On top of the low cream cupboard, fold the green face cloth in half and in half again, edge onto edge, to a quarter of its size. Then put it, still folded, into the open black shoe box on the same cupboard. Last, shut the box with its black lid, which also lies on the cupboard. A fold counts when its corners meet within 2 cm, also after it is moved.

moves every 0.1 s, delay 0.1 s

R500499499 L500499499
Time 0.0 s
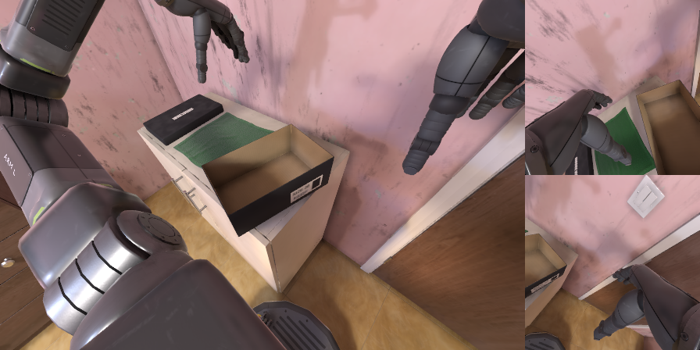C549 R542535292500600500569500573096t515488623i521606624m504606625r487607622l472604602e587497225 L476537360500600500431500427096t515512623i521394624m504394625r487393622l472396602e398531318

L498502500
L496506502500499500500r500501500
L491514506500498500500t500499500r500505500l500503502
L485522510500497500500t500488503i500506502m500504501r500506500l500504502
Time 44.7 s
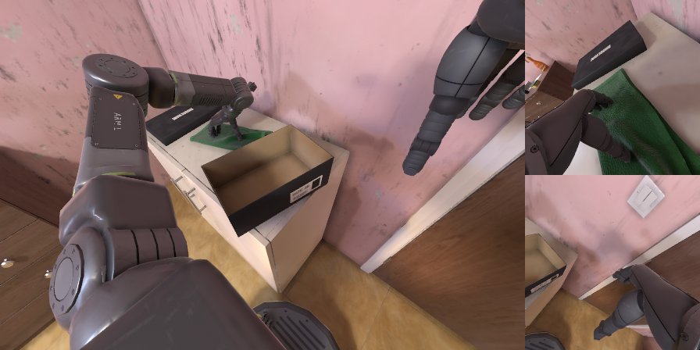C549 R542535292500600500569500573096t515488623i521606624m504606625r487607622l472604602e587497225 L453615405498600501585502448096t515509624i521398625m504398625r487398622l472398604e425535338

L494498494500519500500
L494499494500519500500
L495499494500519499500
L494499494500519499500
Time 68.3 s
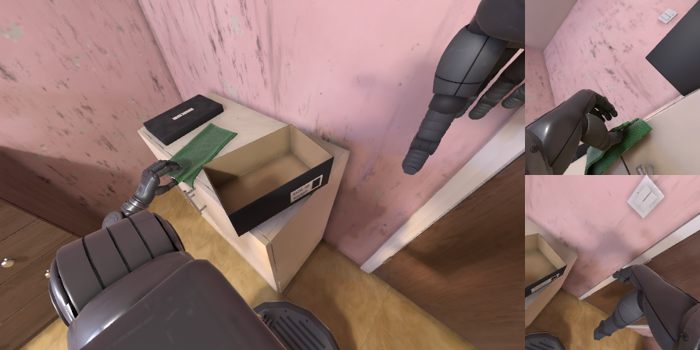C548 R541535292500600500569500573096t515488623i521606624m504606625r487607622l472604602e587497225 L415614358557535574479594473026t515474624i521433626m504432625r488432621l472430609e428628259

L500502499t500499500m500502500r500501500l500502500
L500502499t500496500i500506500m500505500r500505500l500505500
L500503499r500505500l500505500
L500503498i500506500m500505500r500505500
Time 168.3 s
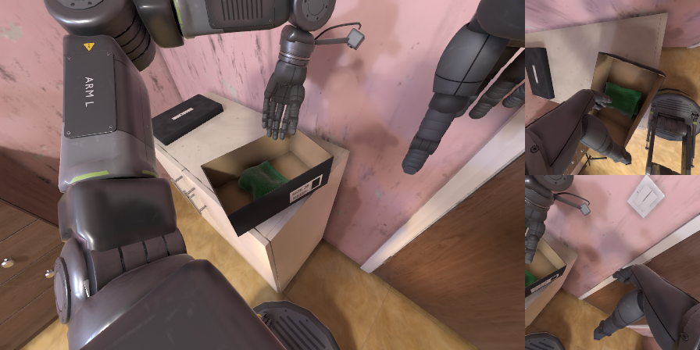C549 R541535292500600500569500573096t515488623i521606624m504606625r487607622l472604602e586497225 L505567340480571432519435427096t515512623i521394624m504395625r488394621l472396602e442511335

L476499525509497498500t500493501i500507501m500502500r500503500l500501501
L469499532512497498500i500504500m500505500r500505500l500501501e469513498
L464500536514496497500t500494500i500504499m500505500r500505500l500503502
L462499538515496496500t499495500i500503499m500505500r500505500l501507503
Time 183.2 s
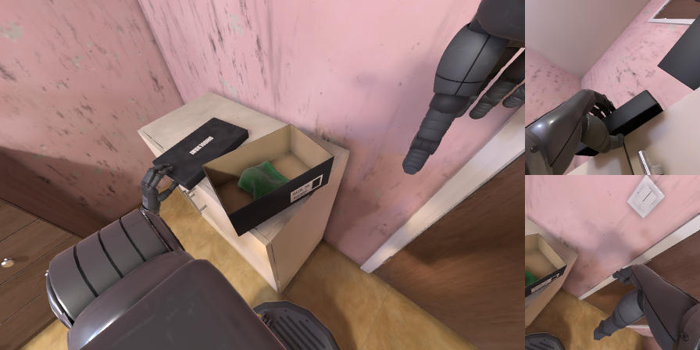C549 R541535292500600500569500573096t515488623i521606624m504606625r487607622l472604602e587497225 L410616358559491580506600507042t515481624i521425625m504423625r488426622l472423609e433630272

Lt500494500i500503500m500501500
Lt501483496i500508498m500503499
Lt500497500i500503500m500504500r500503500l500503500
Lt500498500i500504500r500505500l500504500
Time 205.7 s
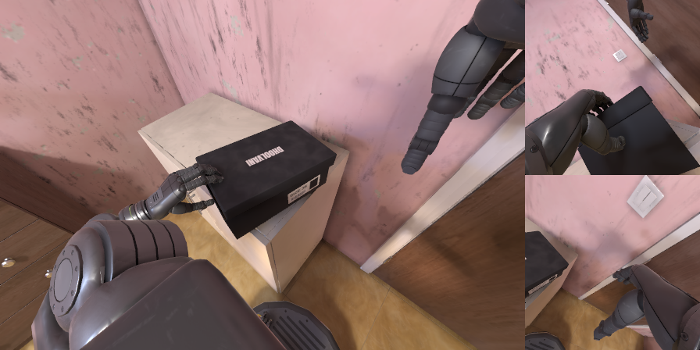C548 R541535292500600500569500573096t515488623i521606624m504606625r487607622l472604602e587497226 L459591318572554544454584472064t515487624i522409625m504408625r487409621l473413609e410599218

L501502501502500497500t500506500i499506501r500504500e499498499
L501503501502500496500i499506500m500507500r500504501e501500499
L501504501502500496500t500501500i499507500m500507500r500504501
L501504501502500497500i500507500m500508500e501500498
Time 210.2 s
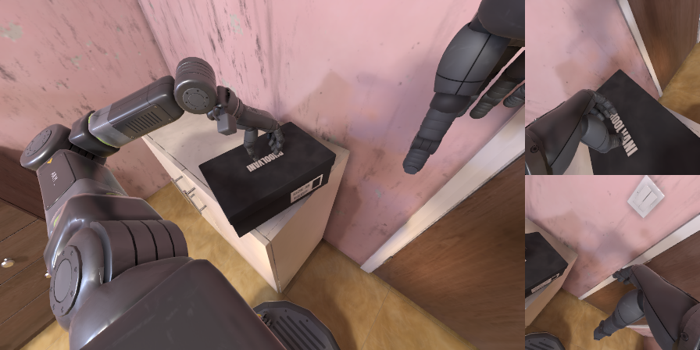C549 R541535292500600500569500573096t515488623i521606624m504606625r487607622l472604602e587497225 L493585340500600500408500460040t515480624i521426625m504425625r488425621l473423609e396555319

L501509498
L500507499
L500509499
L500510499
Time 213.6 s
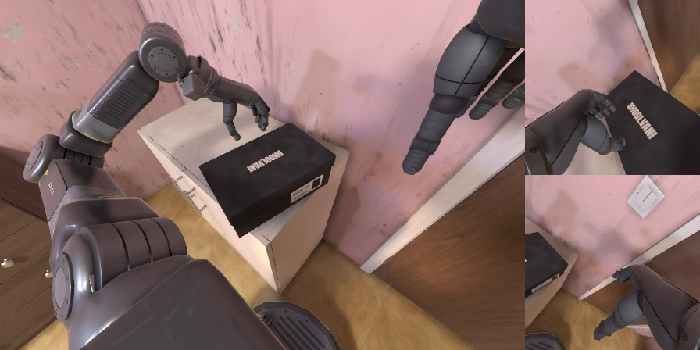C549 R541535292500600500569500573096t515488623i521606624m504606625r487607622l472604602e587497225 L481567350505600502409506459053t515487625i521419626m504419626r487419621l473416609e394559316

L468474526502498497500t500507500i500493500m500494500r500493500l500494500
L468475526502498496500t500502500i500498500m500499500r500499500l500499500
L472477523502499497500t500507500i500493500m500493500r500494500l501497500
L476480519502499498500t500510500i500490500m500489500r500490500l500492497
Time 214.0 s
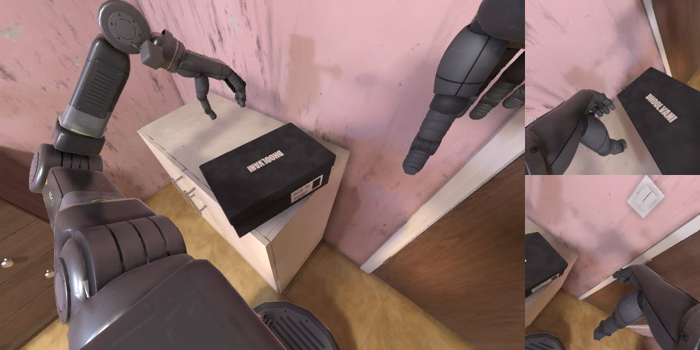C549 R542535292500600500569500573096t515488623i521606624m504606625r487607622l472604602e587497225 L469557360511599505411512457063t515492625i521414626m504415626r487414621l473414610e393561315

L482484514501499499500t500515500i500485500m500484500r500487500l500488496
L489490509501499499500t500517498i500487499m500483499r500483500l499486494
L495495503
Li500494499l499493496
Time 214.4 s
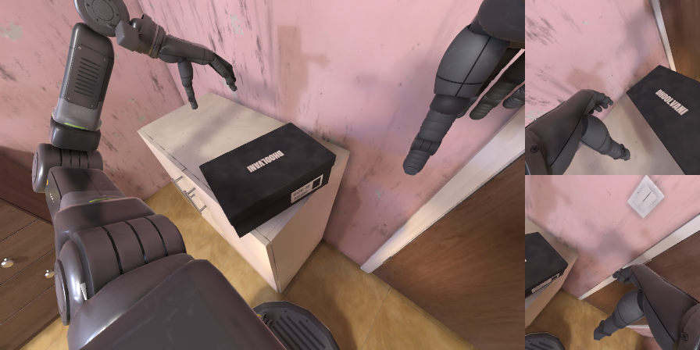C549 R542535292500600500569500573096t515488623i521606624m504606625r487607622l472604602e587497225 L463553365512599506411514456096t515510623i521398625m504395625r487395622l473400605e394561316

L500499499500500500500m500498500l499496498
hold
hold
hold
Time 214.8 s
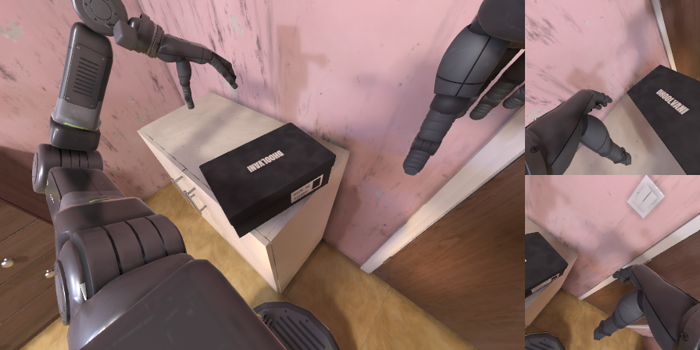C549 R542535292500600500569500573096t515488623i521606624m504606625r487607622l472604602e587497225 L463553365513599506411514456096t515512623i521394624m504393625r487393622l472396603e394561316

hold
hold
hold
hold
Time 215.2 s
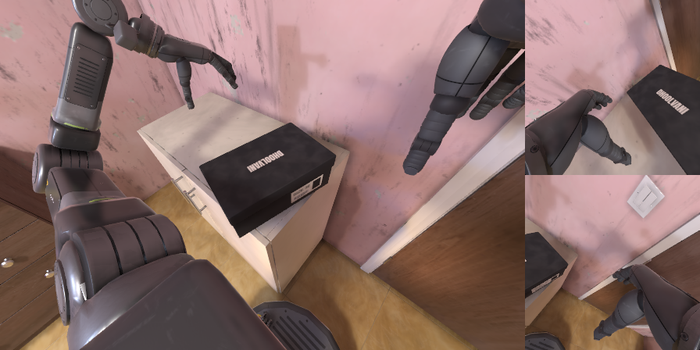C549 R542535292500600500569500573096t515488623i521606624m504606625r487607622l472604602e587497225 L463553365513599506411514456096t515512623i521394624m504393625r487393622l472396602e394561316

hold
hold
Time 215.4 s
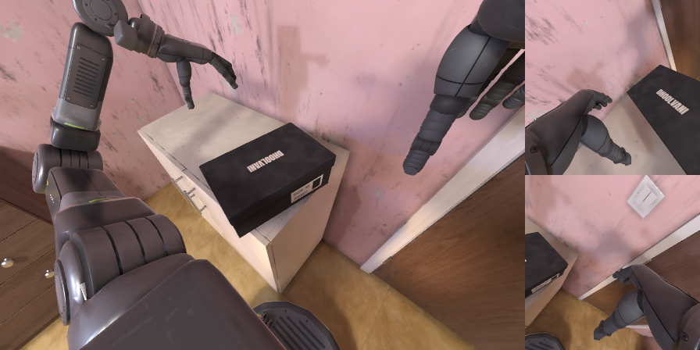C549 R542535292500600500569500573096t515488623i521606624m504606625r487607622l472604602e587497225 L463553365513599506411514456096t515512623i521394624m504393625r487393622l472396602e394561316

hold
hold
hold
hold
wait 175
done
